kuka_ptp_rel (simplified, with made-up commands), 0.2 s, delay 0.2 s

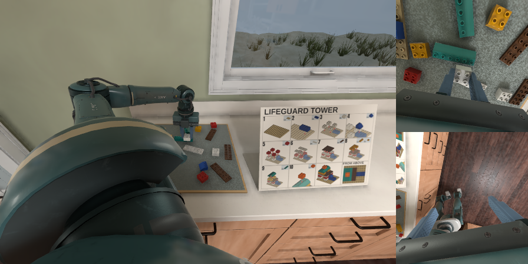R joints -16 143 44 83 -39 107 -150, 384 -272 465, 0 0 -100, 0 -100 0, 110. L joints 84 97 -96 97 -91 79 52, 327 559 60, 0 0 -100, 79 -61 0, 31. Torso joints 453. Base. Head 57 37. Camera 76 73 495, 43 67 -60, 84 -54 0

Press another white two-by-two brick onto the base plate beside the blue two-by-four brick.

R: PTP_REL {A1 0.06, A2 -0.02, A3 -0.23, A4 0.28, A5 0.04, A6 -0.29, A7 0.00}
L: PTP_REL {A1 1.02, A2 4.89, A3 -1.31, A4 -3.70, A5 0.38, A6 -0.05, A7 -7.48}
L: GRIP(0.4)
SET_torso({t1 1.5})
